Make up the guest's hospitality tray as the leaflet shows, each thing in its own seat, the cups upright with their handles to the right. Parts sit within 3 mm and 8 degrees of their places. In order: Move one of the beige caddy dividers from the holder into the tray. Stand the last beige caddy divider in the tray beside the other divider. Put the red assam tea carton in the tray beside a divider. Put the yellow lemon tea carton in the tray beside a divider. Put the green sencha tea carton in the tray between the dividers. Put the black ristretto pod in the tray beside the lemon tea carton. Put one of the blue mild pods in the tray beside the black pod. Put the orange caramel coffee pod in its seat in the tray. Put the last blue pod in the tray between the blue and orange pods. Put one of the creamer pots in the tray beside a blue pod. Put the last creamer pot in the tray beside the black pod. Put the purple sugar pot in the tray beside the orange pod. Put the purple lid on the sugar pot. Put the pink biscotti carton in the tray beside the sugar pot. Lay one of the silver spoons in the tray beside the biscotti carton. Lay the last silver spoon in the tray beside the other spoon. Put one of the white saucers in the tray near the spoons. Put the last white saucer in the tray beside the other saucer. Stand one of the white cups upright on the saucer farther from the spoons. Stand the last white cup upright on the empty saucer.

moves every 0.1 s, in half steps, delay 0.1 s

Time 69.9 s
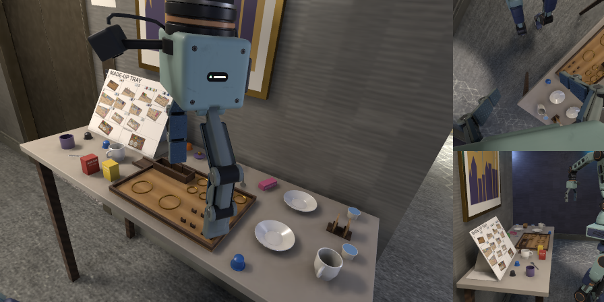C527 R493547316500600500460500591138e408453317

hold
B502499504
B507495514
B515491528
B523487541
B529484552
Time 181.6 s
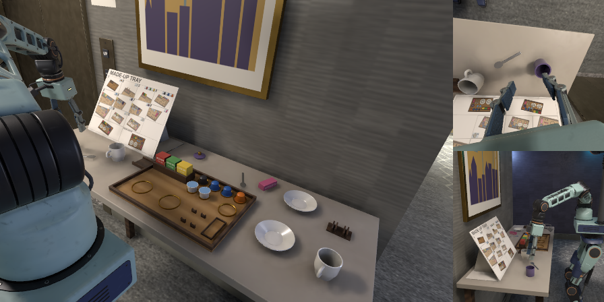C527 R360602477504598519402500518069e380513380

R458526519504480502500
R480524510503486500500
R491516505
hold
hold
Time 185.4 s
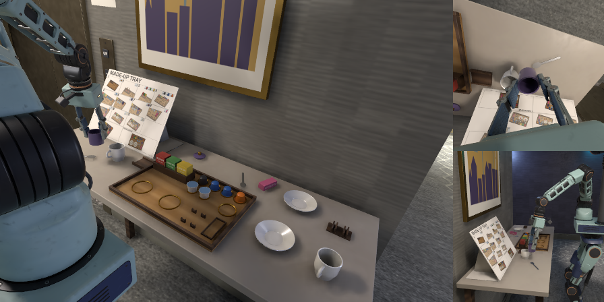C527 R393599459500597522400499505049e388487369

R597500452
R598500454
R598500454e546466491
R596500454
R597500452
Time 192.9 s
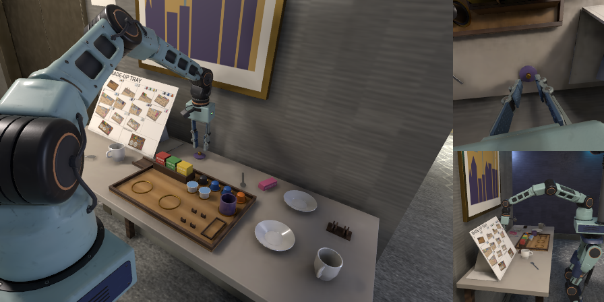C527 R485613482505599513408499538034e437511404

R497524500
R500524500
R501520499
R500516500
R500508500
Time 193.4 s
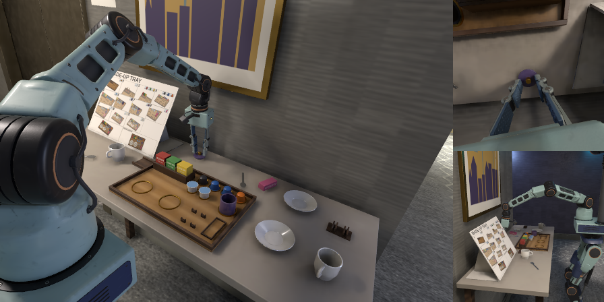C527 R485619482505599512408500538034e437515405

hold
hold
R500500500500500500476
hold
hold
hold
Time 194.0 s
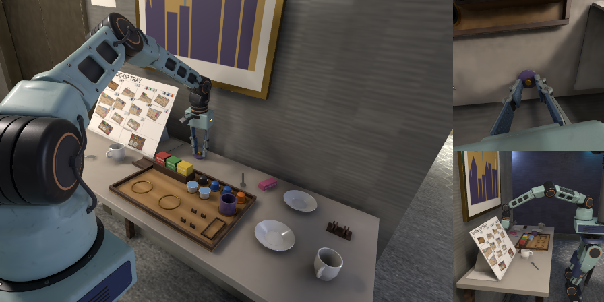C527 R485620482505599512408500538028e438515405

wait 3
R500500500500500500497
R500500500500500500497
R500500500500500500497
R500500500500500500497
R500500500500500500497
R500500500500500500497
R500500500500500500497
R500500500500500500497
R500500500500500500497
R500498500
R500482500
R500462497
R504444483e488462487
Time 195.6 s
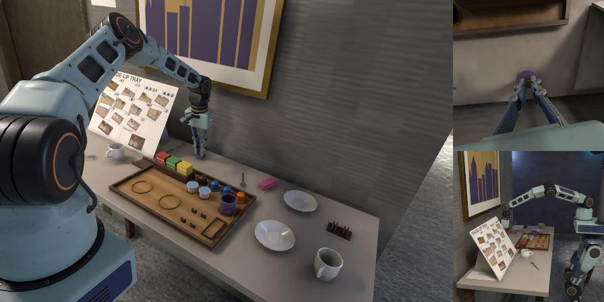C527 R485619482505599512408500538013e437514405

R513438464500502500500e484448479
R524444437
R531456415
R534466401499502501500
R535474398
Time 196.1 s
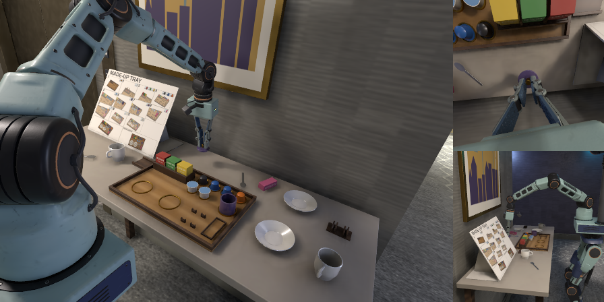C527 R489604469506599513408500539013e434498398

R536484400497502500500
R536490400e507452464
R538496396497502500500e512458465
R538498396e519458464
R537498398e524462464
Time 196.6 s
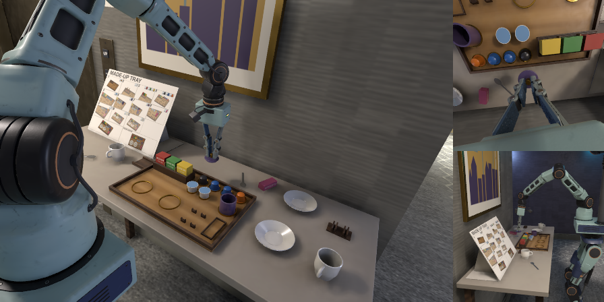C527 R500600438506599513409500541013e438479384

R537500398500502500497e526464463
R537500398
R536500400497502500500
R531506409497502500500
R526510428
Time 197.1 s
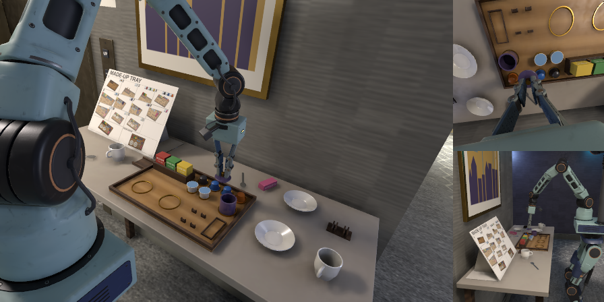C527 R509600413506599513409500542013e445471375

R518516448
R511518468
R506512486
hold
hold
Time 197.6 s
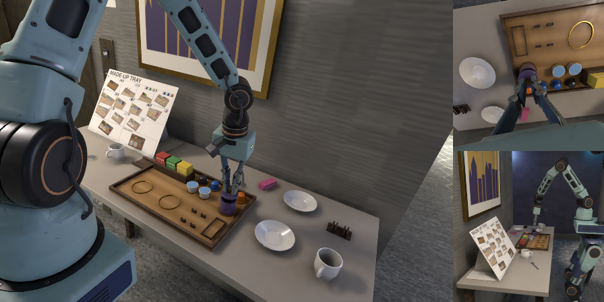C527 R513603400506599512409500542013e452470372

hold
R499510501501502499500
R497516500503508500500
R499514499503520500500
R500508500500530500500
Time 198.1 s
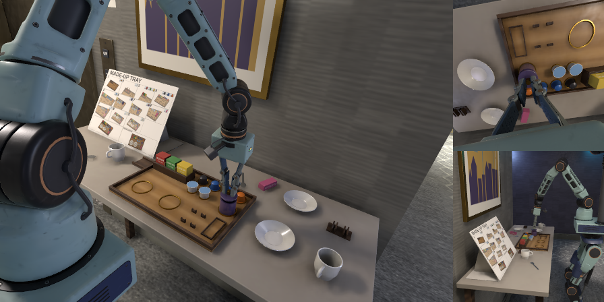C527 R513605400507599513411500545013e452470373

R499506501500534500500e476514522
R500506503500534500500
R500506500500522500500
R500506500
hold
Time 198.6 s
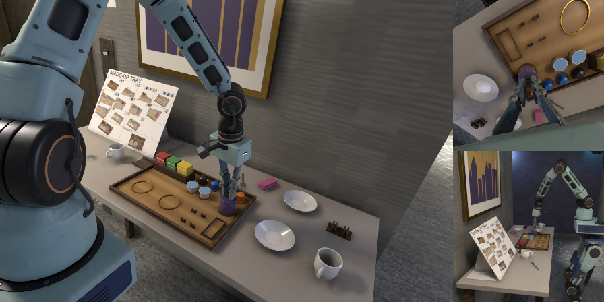C527 R513607400510599511426500567013e448473377

hold
hold
R500500500500500500510
R500500500500500500509
hold
hold
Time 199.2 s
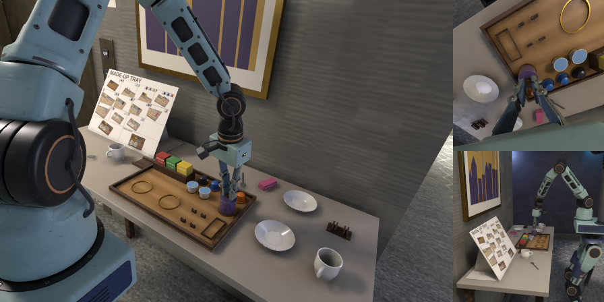C527 R513608400510599511426500568020e448473377

R500492500
R500474500
R507466507500500500525
R522468524499502501500
R542480543496506504500
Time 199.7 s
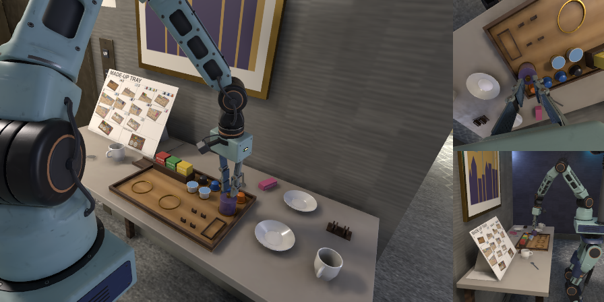C527 R513603401510599511426500568023e447471375

R558492561496508504500
R568500568496508504500
R569502570496510504500e537568556
R570500571496510504500e544572552
R570500574496508504500e553570541
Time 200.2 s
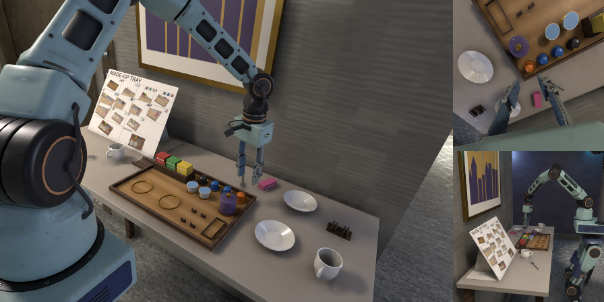C527 R529601416506600506431500573047e453485388

R570508574497508503500e564576534
R567522571498510504500e570582526
R558536561498508504500
R545546546500506503500
R528546531501506501500
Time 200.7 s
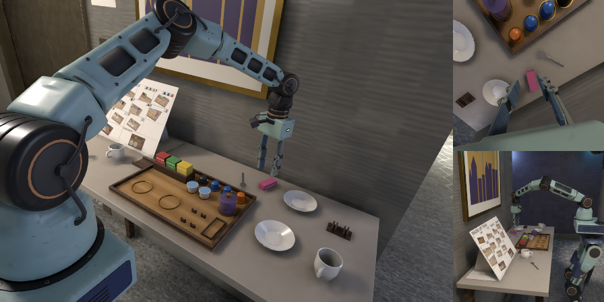C527 R547605435501600500438501578047e471507397

R513538518
R505524509501502499500
hold
R501500501
R500500500
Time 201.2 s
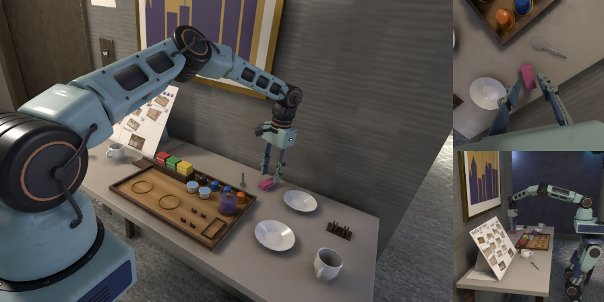C527 R551614439500600500441501580047e478517398

hold
R497508500
R497522500501498501500
R497530500
R500528500
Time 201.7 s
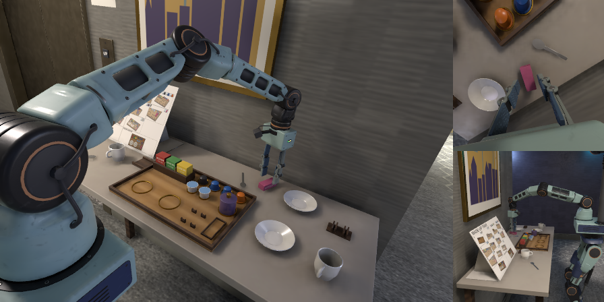C527 R550616439500600500440500580047e478518398

R499518501
hold
hold
R500498500500500500477
hold
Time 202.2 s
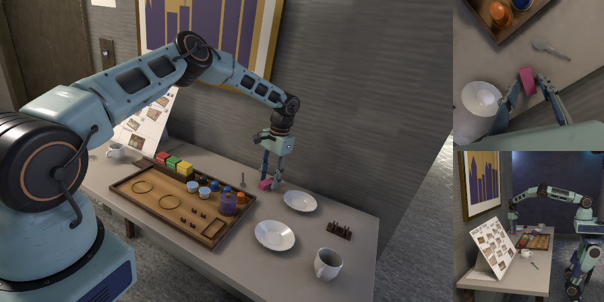C527 R550620439500600501440500580047e478520398

R500500500
hold
hold
hold
R500500500500500500495
hold
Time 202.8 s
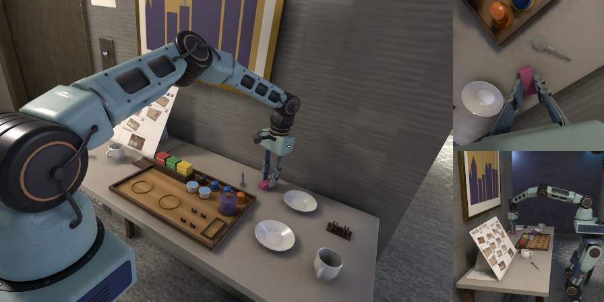C527 R550620439500600500440500580027e478520398

hold
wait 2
R500482500
R499462499
R497444497500498500500e487474498
R495436494499496501500
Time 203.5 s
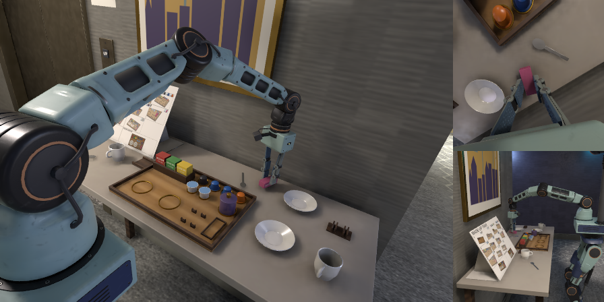C527 R550616439500600501440499580027e478517398

R487424482499492501500
R475420466500490500500
R457438444500490500500
R444464429499490501500
R439486421497488503500e442432477
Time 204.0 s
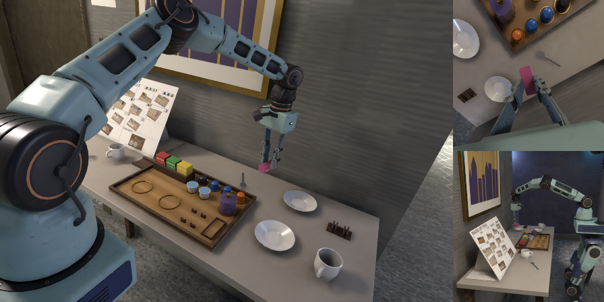C527 R544597432500600501434499575027e469500394

R436496418497488503500e445440475
R433500415499490501500e448440466
R436500418499490501500
R436500418496488501500
R436502415496488501500
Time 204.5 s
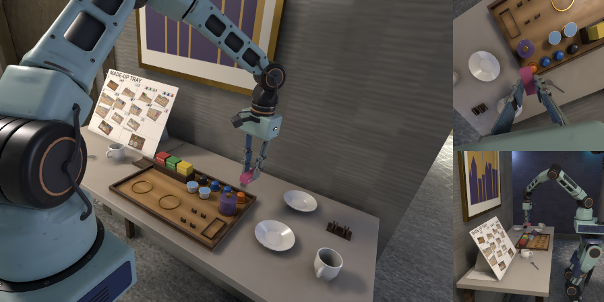C527 R527595410500600502427499568027e454482385

R437502416499490501500e467452452
R437506419500490503500e473456452
R441528426499488501500
R452552438499488501500
R467566457499490501500
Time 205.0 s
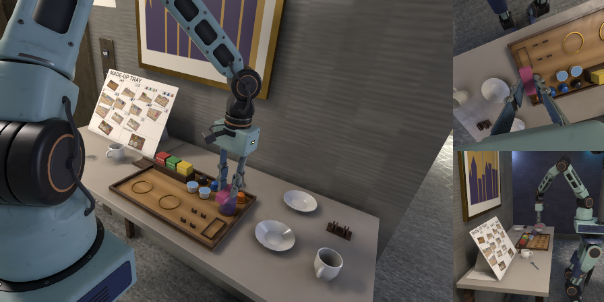C527 R509598388499600501420499560027e446469372

R481566474499494501500
R491556487500494500500
R496538496500496500500
R500518500
hold
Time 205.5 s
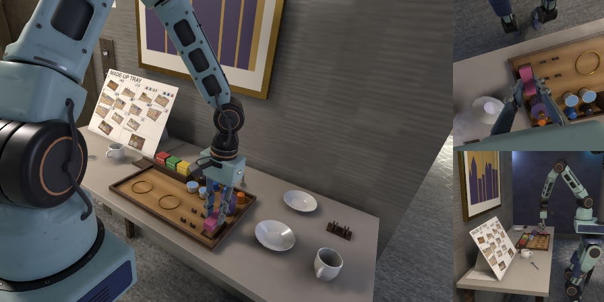C527 R504614381498600500416499554027e453472375

hold
R500498500
hold
hold
R500508500e501506507
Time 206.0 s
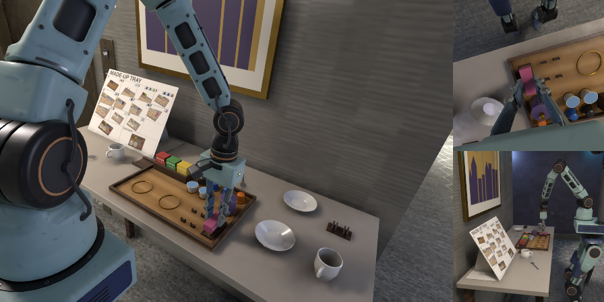C527 R504614381498600500416499554027e454472375

R501518499501498499500e507510510
R500520500e510510508
R499516499e508506506
Re507504505
hold
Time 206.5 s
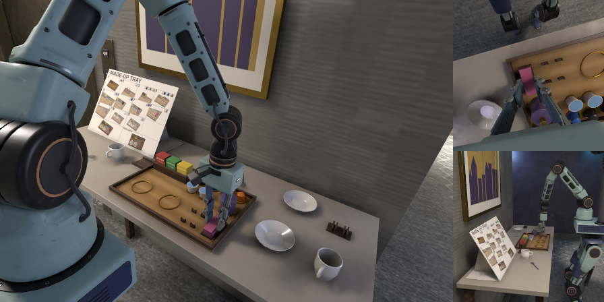C527 R504618381499600501415499553027e455474377

hold
hold
R500502500500500500510
R500502500500500500506
hold
hold
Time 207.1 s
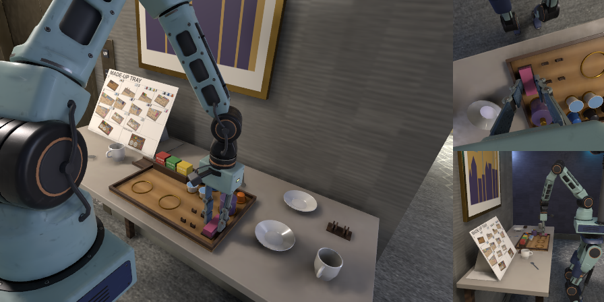C527 R504618380499600500415499553033e456475378

R500490500
R500474500
R501456504500498500486
R504444510500496500500
R511442530500490500500
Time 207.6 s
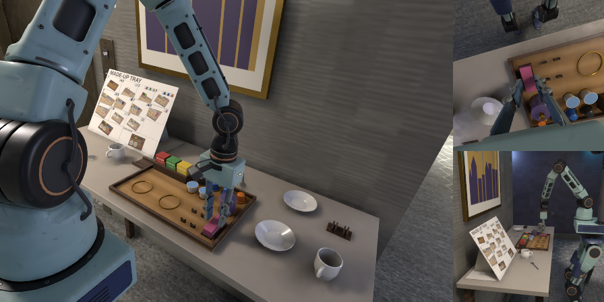C527 R504613381499600501415499553027e452472375

R521448559499486499500
R530462581499484499500
R534480591499484501500e499532541
R537494594500484500500e509542549
R536500597501482499500e516542545
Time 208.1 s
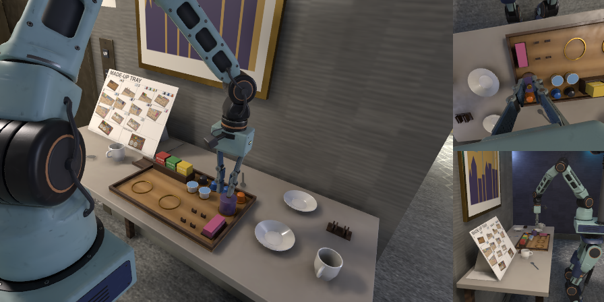C527 R510600397499600500409499542019e448472377

R536500597501482499500e521544541
R536502597501482499500e524548541
R535506595501484499500
R534512596503484500500
R535524592503484500500
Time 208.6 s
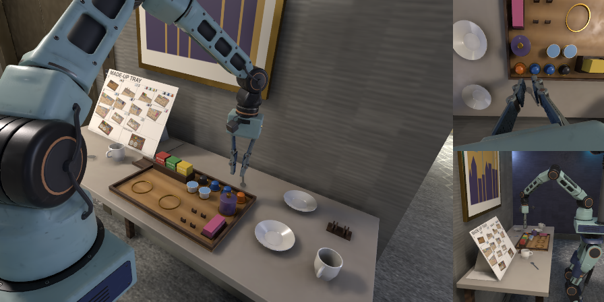C527 R520601424500600499404500526019e453486389

R533538584501484499500
R526550571501484499500
R522558553503486497500e527564527
R513554532504490499500e515548519
R505542514503492500500e511528509
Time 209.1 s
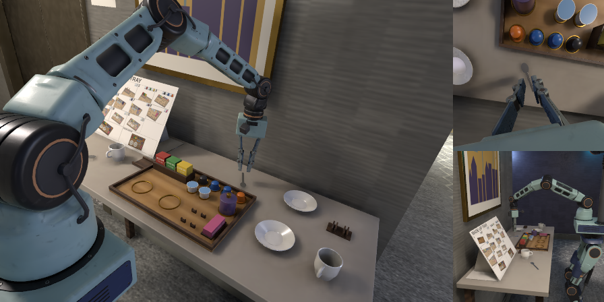C527 R528612445500600499401500512019e464505398

R504524504501494499500
R503510500501498499500
R500502500
hold
hold
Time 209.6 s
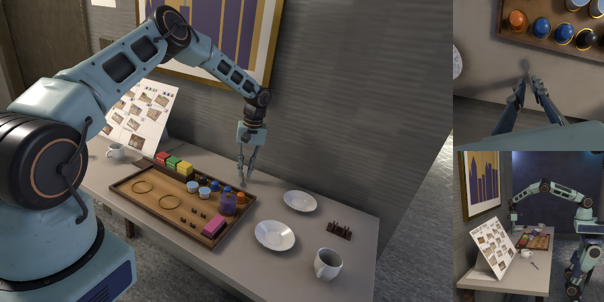C527 R529618447500600500400500508019e466509399

R499514501500498500500
R497526503
R497528503
R499520501
R499512499
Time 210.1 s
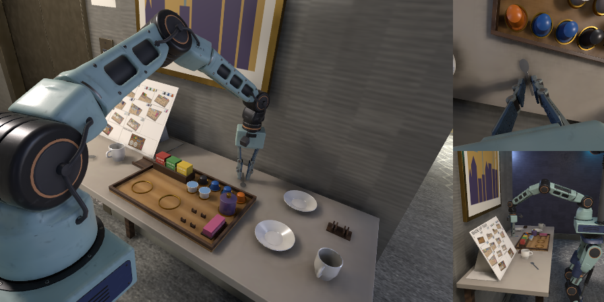C527 R528622447500600500400500507019e466511400

hold
R500504500500500500491
R500504500500500500491
R500504500500500500491
R500502500500500500494
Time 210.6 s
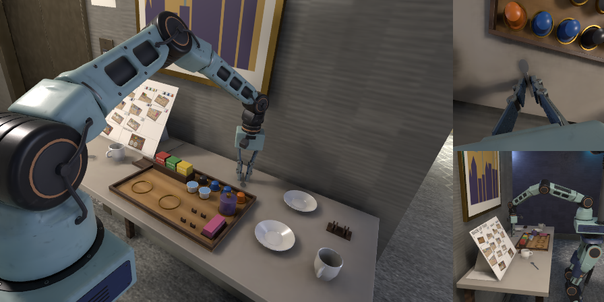C527 R528623447500600500400500507013e466512400

hold
hold
hold
R500502500500500500497
hold
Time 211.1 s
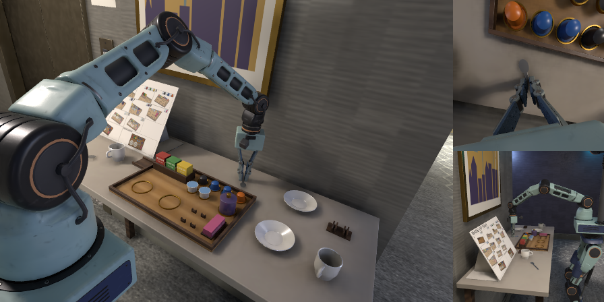C527 R528624447500600500400500507007e466512400

hold
R500484500
R499464499500498500500
R499456499500492500500
R500458500500484500500
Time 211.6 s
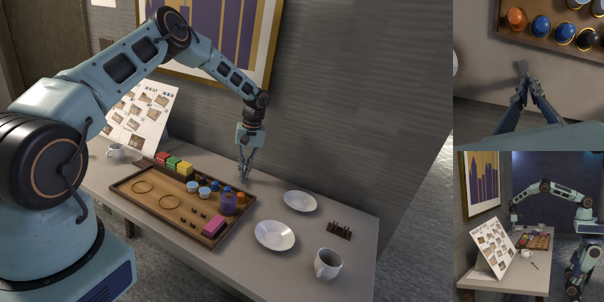C527 R528619447500600500400500506007e466509399

R499460496500476500500
R496460490500468500500e492472488
R492460488500464500500
R489462485500462500500
R488466478500462500500
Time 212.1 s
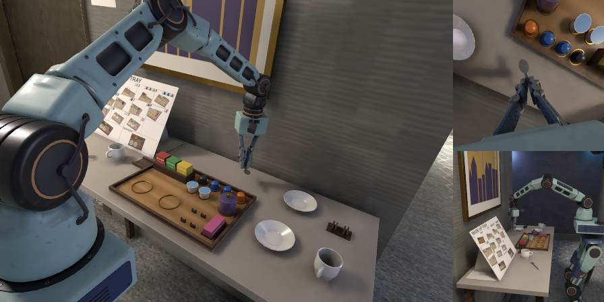C527 R527608445500600501402500478007e464501396

R486472472500464500500
R482480468499464501500
R479488465499462501500
R480494464500464500500
R479498462500464500500
